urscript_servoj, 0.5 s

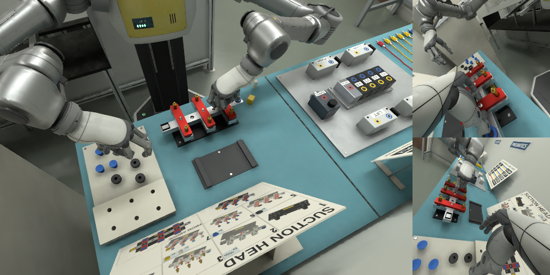R joints 66 61 -44 114 97 -70 -8, 605 -146 144, 0 0 -100, 29 96 0, 81, tips 11 2 134, 25 101 136, 7 98 135, -11 44 71. L joints 43 62 -32 138 88 -73 -3, 473 150 67, 0 0 -100, -18 98 0, 13, tips 16 -30 122, 18 -70 123, 7 -48 67, -11 -47 60. Torso joints 629. Base. Camera 911 -21 642, -50 13 -86, 25 97 0
servoj([1.1452, 1.0609, -0.7689, 1.9972, 1.6980, -1.2304, -0.1387]) # right
rq_move(55) # right
set_thumb([0.011, 0.002, 0.134]) # right
set_index([0.025, 0.101, 0.136]) # right
set_middle([0.007, 0.098, 0.135]) # right
set_ring([-0.011, 0.044, 0.071]) # right
servoj([0.7499, 1.0792, -0.5614, 2.4113, 1.5376, -1.2711, -0.0539]) # left
rq_move(222) # left
set_thumb([0.016, -0.030, 0.122]) # left
set_index([0.018, -0.070, 0.123]) # left
set_middle([0.007, -0.048, 0.067]) # left
set_ring([-0.011, -0.047, 0.060]) # left
set_torso([0.629])
set_base([0.000, 0.000, 0.0000])

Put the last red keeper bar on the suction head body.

servoj([1.0880, 1.0331, -0.7612, 1.9549, 1.7901, -1.2641, -0.4077]) # right
rq_move(133) # right
set_thumb([0.014, 0.018, 0.134]) # right
set_index([0.025, 0.084, 0.136]) # right
set_middle([0.007, 0.083, 0.135]) # right
set_ring([-0.011, 0.043, 0.071]) # right
servoj([0.7759, 1.1088, -0.5236, 2.4192, 1.5998, -1.2824, -0.0456]) # left
rq_move(184) # left
set_thumb([0.014, -0.019, 0.122]) # left
set_index([0.016, -0.081, 0.123]) # left
set_middle([0.007, -0.048, 0.074]) # left
set_ring([-0.011, -0.046, 0.067]) # left
